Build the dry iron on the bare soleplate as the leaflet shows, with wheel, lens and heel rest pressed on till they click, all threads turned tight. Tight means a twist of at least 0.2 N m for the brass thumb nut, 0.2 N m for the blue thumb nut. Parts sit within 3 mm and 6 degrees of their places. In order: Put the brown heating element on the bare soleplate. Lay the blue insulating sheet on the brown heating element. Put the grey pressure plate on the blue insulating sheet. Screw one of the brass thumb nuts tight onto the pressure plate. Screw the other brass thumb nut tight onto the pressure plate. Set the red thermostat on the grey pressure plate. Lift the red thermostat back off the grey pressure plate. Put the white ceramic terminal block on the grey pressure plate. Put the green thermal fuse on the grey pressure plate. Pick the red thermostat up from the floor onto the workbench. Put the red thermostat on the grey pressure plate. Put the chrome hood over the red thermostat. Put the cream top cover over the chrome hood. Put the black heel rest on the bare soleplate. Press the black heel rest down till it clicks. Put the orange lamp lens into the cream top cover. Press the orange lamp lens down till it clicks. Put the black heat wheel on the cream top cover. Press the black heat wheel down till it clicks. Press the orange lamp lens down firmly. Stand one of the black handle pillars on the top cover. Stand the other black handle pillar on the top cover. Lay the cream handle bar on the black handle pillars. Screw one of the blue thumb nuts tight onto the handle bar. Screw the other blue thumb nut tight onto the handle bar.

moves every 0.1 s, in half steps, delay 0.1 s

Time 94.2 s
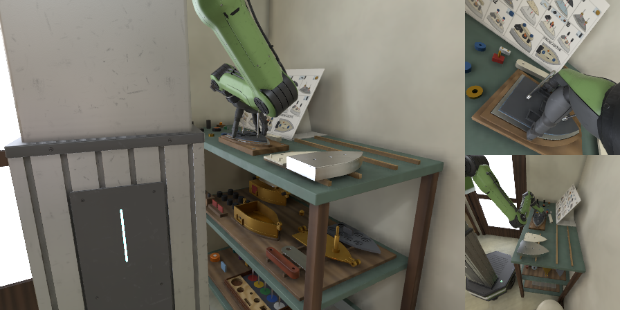C515 R515557520498600500587502549096t515490624i521602625m504604626r487602622e528518441

Rt500499500m500502500r500502500
Rt500498500r500503499
Rr500503499
Rr500502499
Rt500499500r500502500
Rr500501500
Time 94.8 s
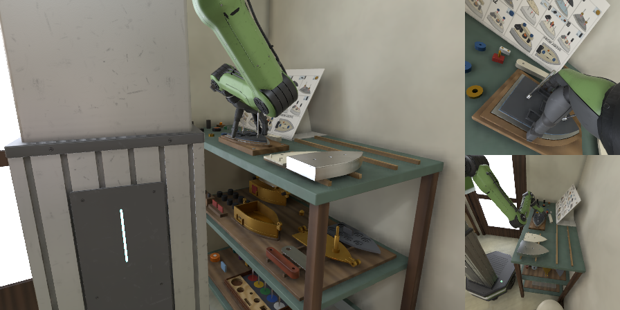C515 R515557520498600500587502549096t515488623i521605624m504606626r487607622e528518441

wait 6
R500498500
hold
R500496500
R500492500
R500486500499500498500
R500480500
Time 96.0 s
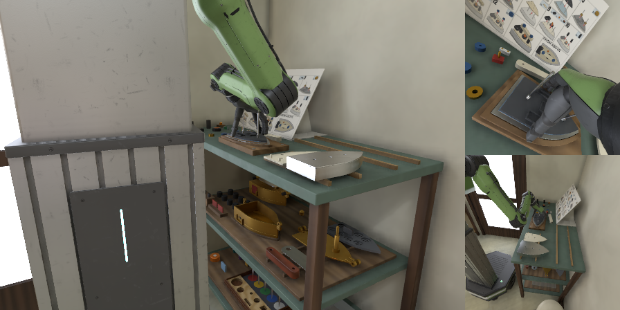C515 R515556520499600500587501549096t515488623i521605624m504606626r487607622e528517442

R498472501501500497500
R498468501501502497500
R500464500501502496500
R500462500
